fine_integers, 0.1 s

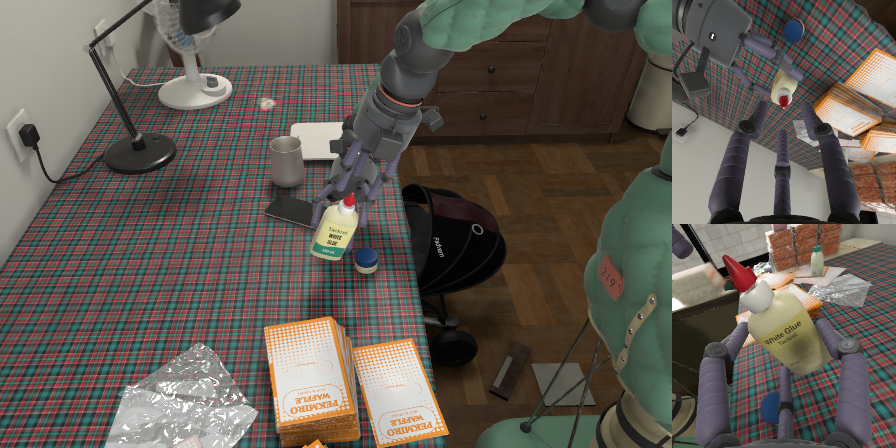R 599 -152 118, 18 95 -24, 94 -10 33, 81. L 573 -132 236, 32 -12 -94, -80 50 -34, 45. Camera 608 555 722, 0 -77 -64, -100 1 -1
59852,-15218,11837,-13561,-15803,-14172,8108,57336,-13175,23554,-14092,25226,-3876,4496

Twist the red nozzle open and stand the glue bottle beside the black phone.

59843,-15213,11869,-13555,-15799,-14185,7521,57385,-13261,23382,-14049,25291,-3930,4495
